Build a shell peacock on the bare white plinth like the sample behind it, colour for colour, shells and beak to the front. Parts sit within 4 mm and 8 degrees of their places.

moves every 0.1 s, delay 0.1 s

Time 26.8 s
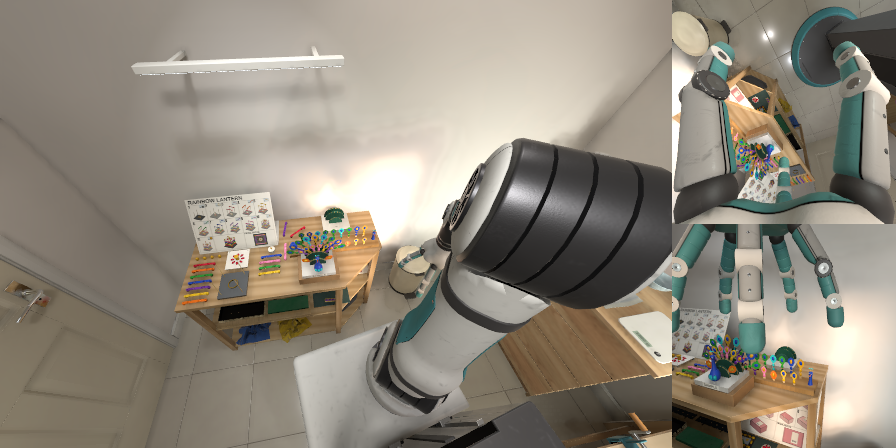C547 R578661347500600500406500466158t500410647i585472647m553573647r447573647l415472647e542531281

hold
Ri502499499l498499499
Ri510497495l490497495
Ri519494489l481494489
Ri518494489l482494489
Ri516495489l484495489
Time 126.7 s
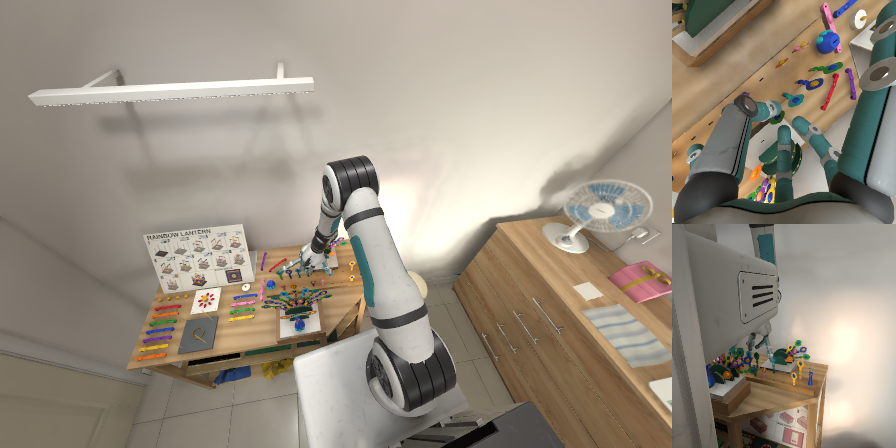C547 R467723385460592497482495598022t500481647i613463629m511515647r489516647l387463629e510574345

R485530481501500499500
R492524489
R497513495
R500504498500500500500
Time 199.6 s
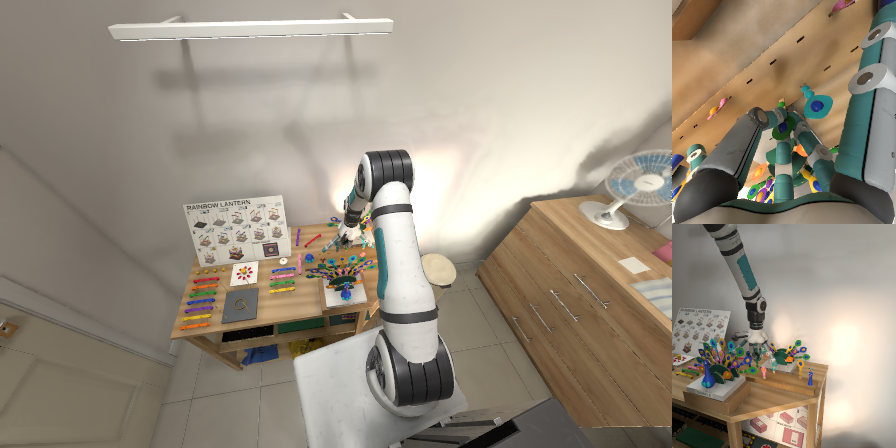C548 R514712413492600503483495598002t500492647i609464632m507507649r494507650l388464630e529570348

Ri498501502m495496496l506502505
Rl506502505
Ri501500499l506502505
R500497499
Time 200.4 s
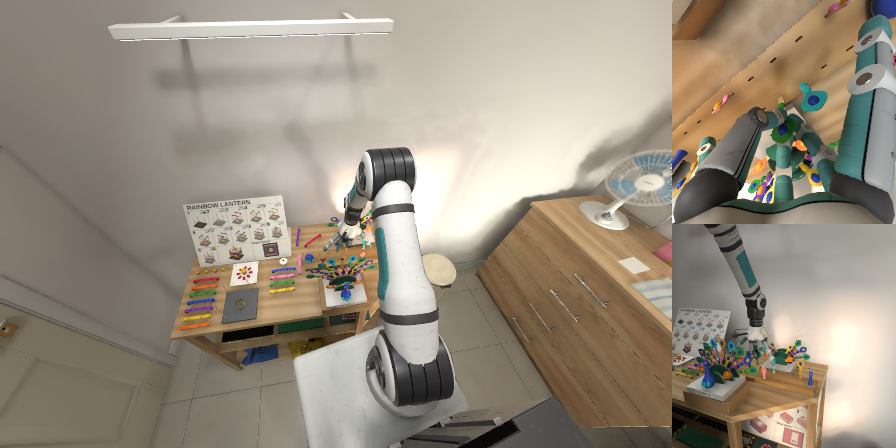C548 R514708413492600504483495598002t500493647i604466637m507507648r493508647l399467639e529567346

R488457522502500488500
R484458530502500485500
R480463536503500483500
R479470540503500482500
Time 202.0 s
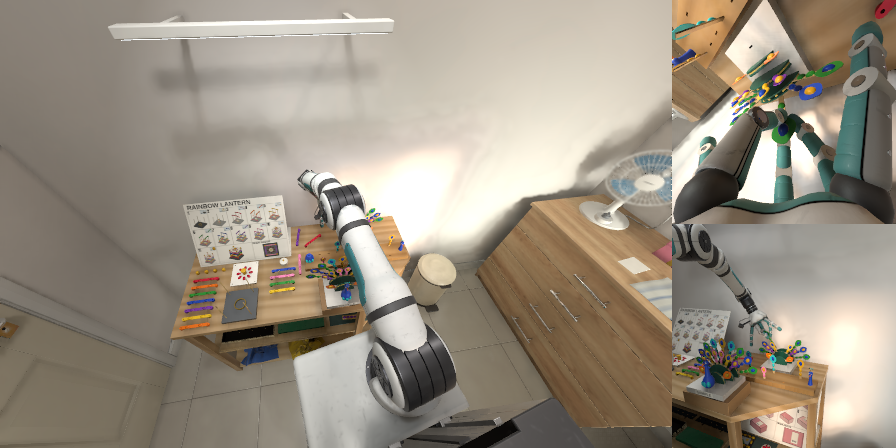C548 R505697450550585514480495598002t500493646i600467639m507508647r494508647l399467639e508599355

hold
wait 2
R502499499499499500500
R502500499498497500500
R502501499498497500500
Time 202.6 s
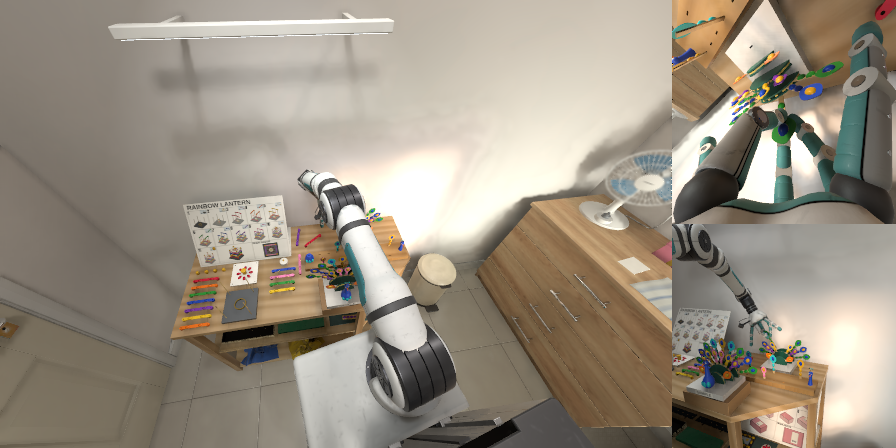C548 R505697450550586514479496598002t500493646i600467639m507508647r494508647l399467639e508599355

R502501499498497499500
R503502499498497499500
R503503499
R505504500499499500500
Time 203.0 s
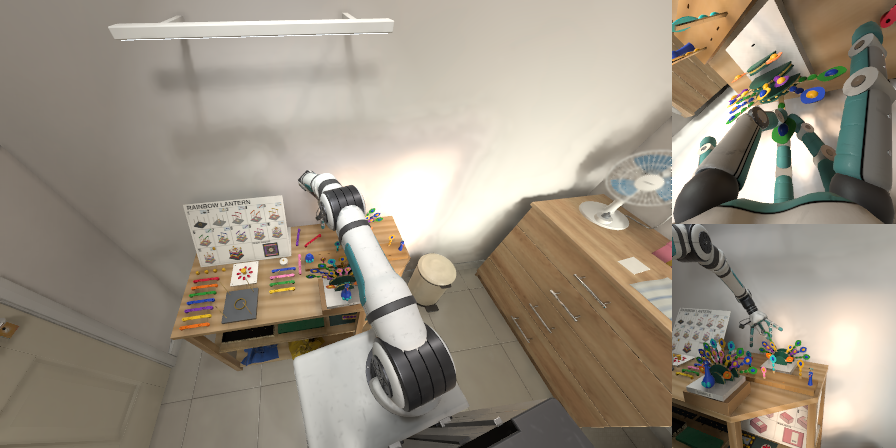C548 R505698450550585514475499597002t500493646i600467639m507508647r494508647l399467639e508600355

R505504500
hold
R502500499
hold
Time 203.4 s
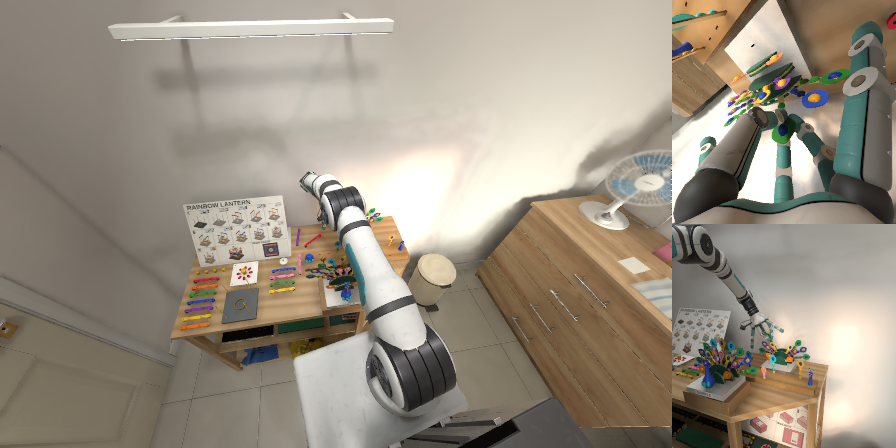C548 R507700450550585513474500597002t500493646i600467639m507508647r494508647l399467639e508601356

hold
hold
R503502500
R505505500
R507508500
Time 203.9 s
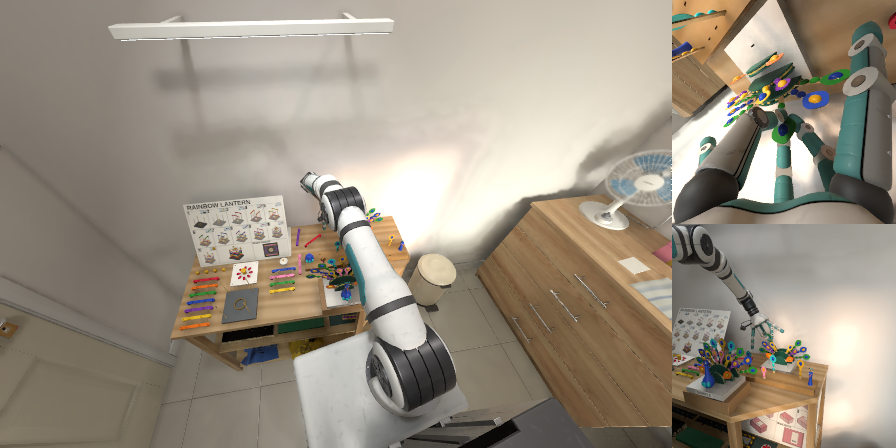C548 R507701450550585514474500597002t500493646i600467639m507508647r494508647l399467639e508601356

R507507500
R505504500501500500500
hold
R501499499
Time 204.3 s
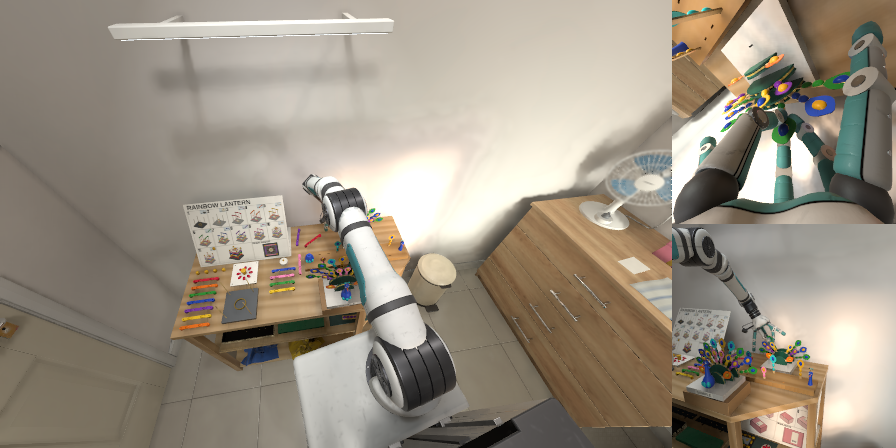C548 R509703450550585514474499597002t500493646i600467639m507508647r494508647l399467639e509603356

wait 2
Rt500502499m498498499r502497498
Rt500499500m500499500r500499500
Rm500501500r500501500
Rm500501500r500501500
Rt500499500m500501500r500501500
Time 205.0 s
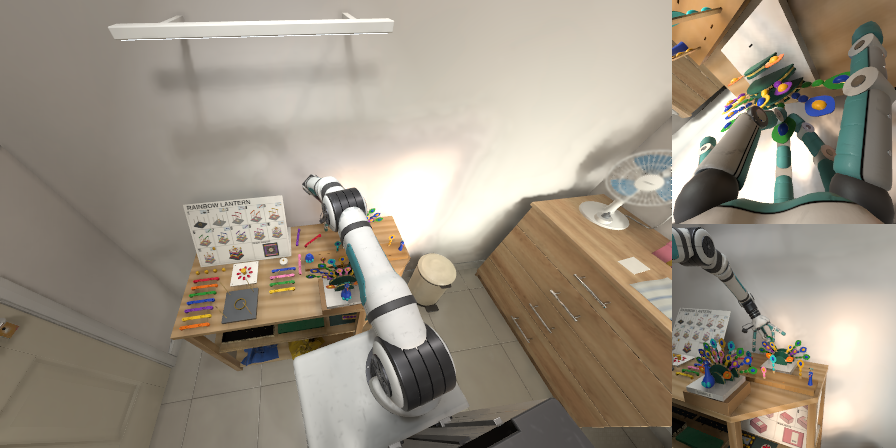C548 R509703450550585514474499597004t500492647i600467639m508508648r493509648l399467639e509603356

Rm501501500r499501500
Rt500495499i501500499m503504499r497504499l499500499
Rt500491500i506498495m504506499r496506499l494498495
Rt500491500i509497493m503506499l491497493
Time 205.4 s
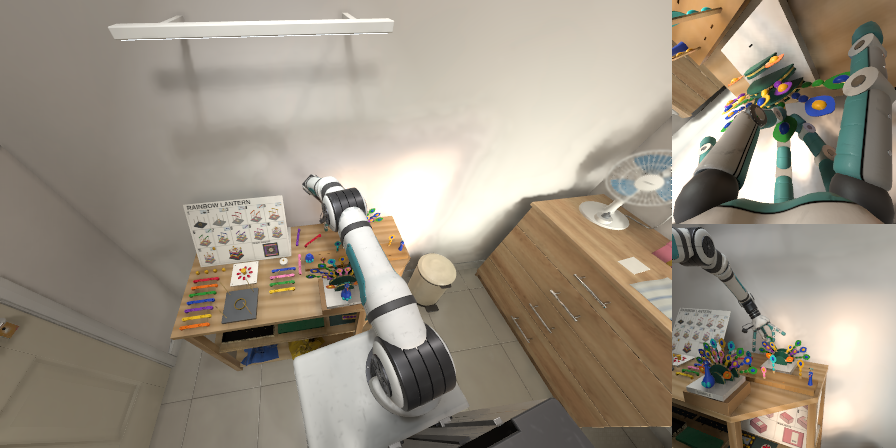C548 R509703450550585514474499597008t500490646i600467639m509510647r492510647l399467639e509603356

Ri509497492l491497493
Ri507498494l494498495
Rl497499497
hold
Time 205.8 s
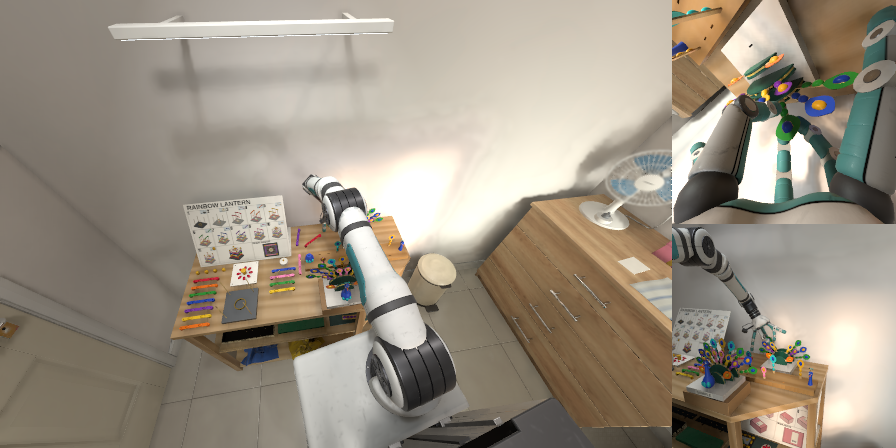C548 R509703450550585514474499597021t500482646i610464632m511515646r489515647l389464631e509603356

hold
R497492498l497499497
R492484496i501500499
R488475495
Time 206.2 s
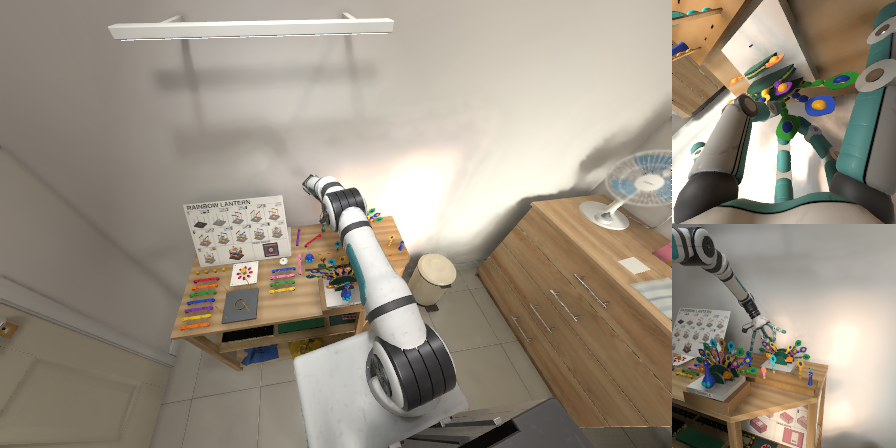C548 R508702450550585514474499597022t500481646i612464630m512515646r489515647l390464632e509602356

R487471494500500501500
R496471487499500503500
R509474477499501506500
R521477467499502509500
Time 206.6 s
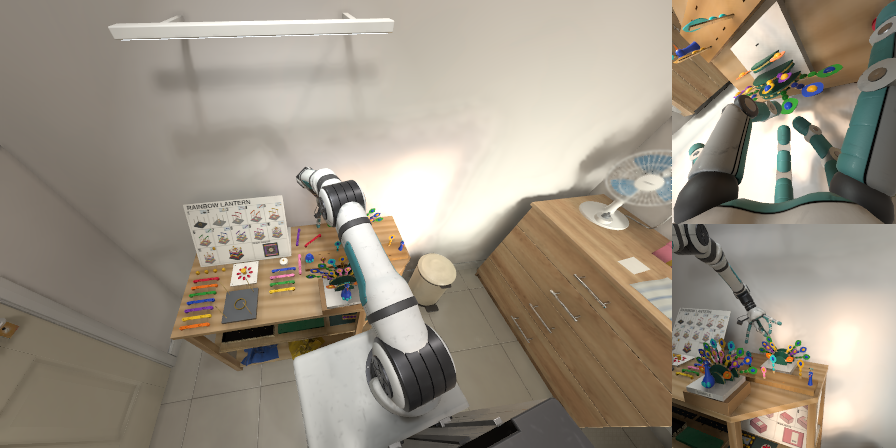C548 R504692447549586514474499597022t500481646i613464629m512515646r489515647l388464630e508592353

R527483460498502511500
R531492457498502513500
R532501457498502515500
R532509458497502516500
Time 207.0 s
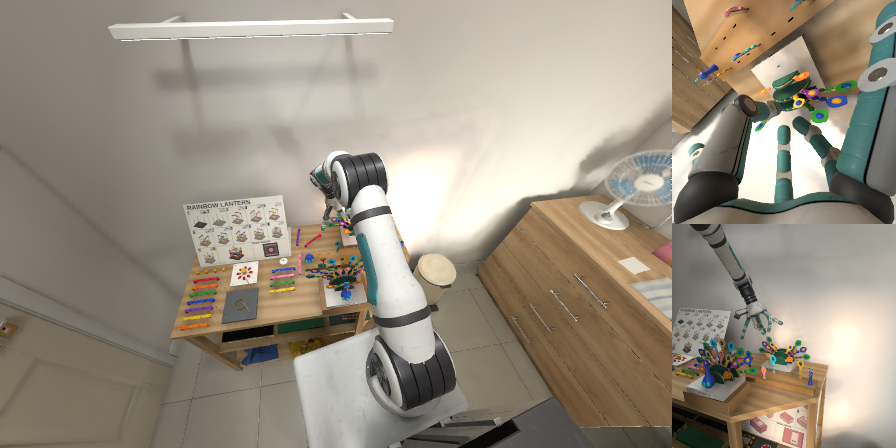C548 R513685432535593512477497597022t500481646i613464629m512515646r489516647l388464630e517569344

R531516460497502516500
R530523462498502515500
R528528464498502514500
R525532468498502513500
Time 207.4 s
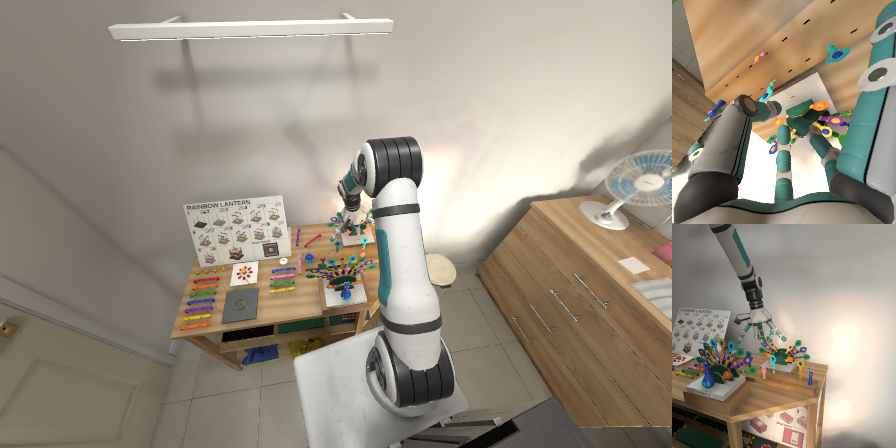C547 R526692415514599508480495598022t500481646i613464629m512515646r489516647l388464630e529558339

R521533472498501511500
R516530479499501508500
R510523487500501505500
R505512493
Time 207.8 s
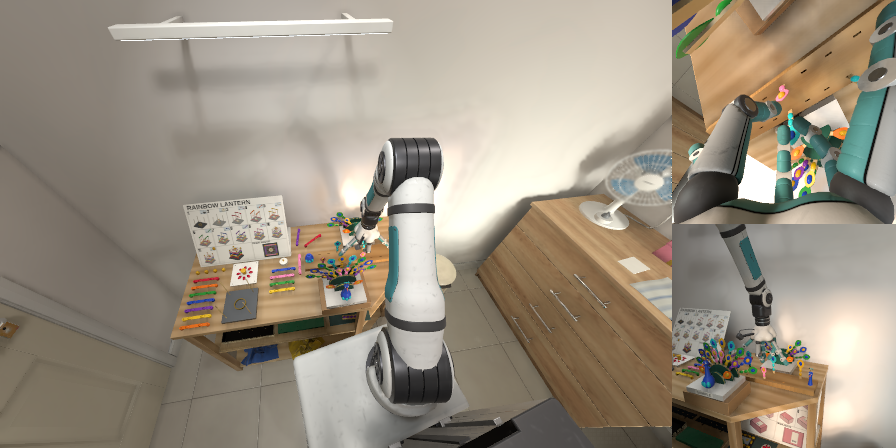C548 R534706404498600505483495598022t500481646i613464629m512515646r489516647l388464630e537560341

hold
R500499499
hold
hold
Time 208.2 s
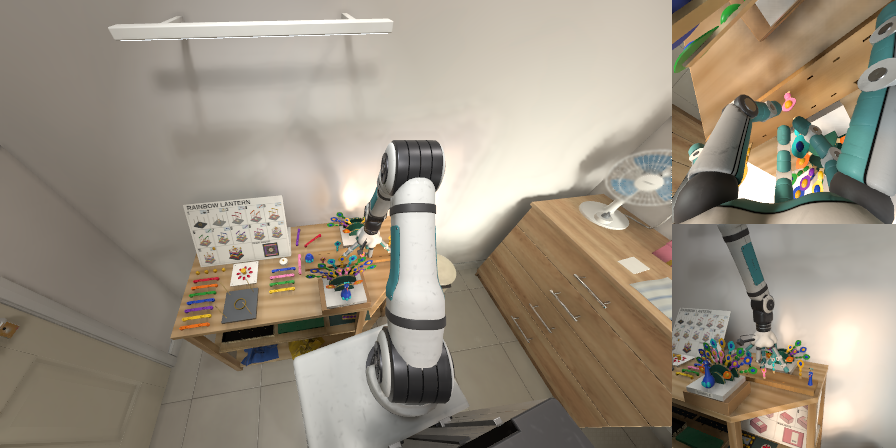C548 R535709402496600505484494599022t500481646i613464629m512515646r489516647l388464630e539562342

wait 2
R498506500500499500500
R495513500500498500500
R495517500
R497517500
